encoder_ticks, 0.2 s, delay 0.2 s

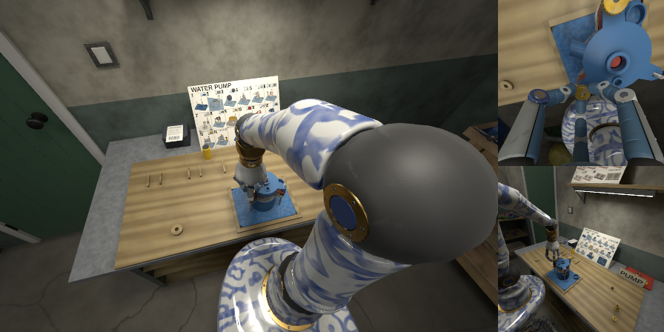R joints 8 -6 15 132 2 53 141, 344 39 168, 0 0 -100, -71 -70 -1, 19, tips 0 -16 146, 18 10 146, -14 8 146. Torso joints 523. Base. Camera 14 132 703, 62 -17 -77, -26 -97 0
2139,1982,2214,3550,2072,2655,3647,19,0,-16,146,18,10,146,-14,8,146,523,0,0,2048

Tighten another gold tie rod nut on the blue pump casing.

2151,1982,2227,3548,2072,2656,3834,5,0,-13,145,14,8,145,-10,6,144,523,0,0,2048
